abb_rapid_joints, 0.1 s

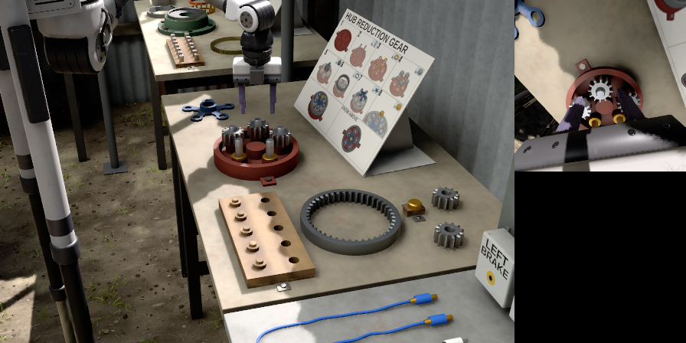R joints -53 105 94 125 81 78 51, 632 -59 107, 0 0 -100, 86 -51 0, 59. Torso joints 680. Base. Camera -37 -1267 726, 42 76 -50, 87 -49 -1
MoveAbsJ [-53.4,104.6,94.5,124.7,80.6,78.3,50.8], vmax, fine, tool0;
g_MoveTo 58.9;
Set_torso [680.1];
Set_base [0.0,0.0,0.0];

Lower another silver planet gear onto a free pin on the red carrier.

MoveAbsJ [-53.5,104.7,94.1,124.7,80.2,78.5,50.9], vmax, fine, tool0;
